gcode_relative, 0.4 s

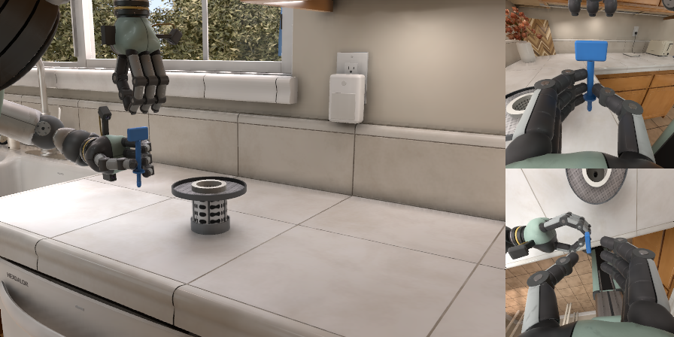R 445 64 264, 0 0 -100, -7 -100 0, 33, tips 0 -27 144, 23 24 146, 0 24 146, -23 25 146. L 448 77 152, -8 -100 2, -100 8 -6, 5, tips 0 12 143, 23 -12 145, 0 -11 145, -23 -13 146. Base. Camera -108 -717 357, 72 65 -22, 67 -74 0

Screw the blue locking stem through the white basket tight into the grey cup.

T1 G91 G1 X0.0 Y0.4 Z0.2 A0.0 B0.0 C0.0 S35.9
T2 G91 G1 X-4.7 Y-7.2 Z1.8 A-2.0 B0.0 C0.3 S0.0
T2 M100 (thumb) 0.0 3.6 2.5
T2 M100 (index) 0.0 -2.8 1.1
T2 M100 (middle) 0.0 -2.4 1.2
T2 M100 (ring) 0.0 -2.3 1.3
